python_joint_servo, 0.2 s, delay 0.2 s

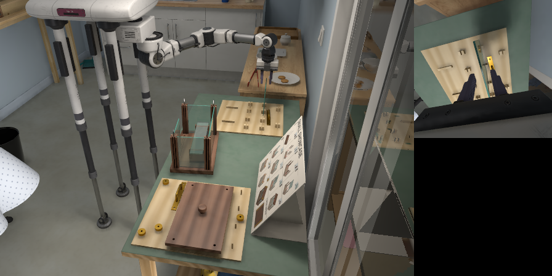R joints -55 94 86 79 87 94 66, 818 158 183, 0 0 -100, 100 1 0, 34. Torso joints 648. Base. Camera 873 -1618 965, -18 82 -55, 98 20 -1
arm.servo_j([-0.955, 1.643, 1.507, 1.371, 1.510, 1.647, 1.143])
arm.gripper.move(0.034)
torso.move(0.648)
base.move(0.000, 0.000, 0.000)

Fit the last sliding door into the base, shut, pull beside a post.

arm.servo_j([-0.958, 1.605, 1.541, 1.379, 1.542, 1.604, 1.140])
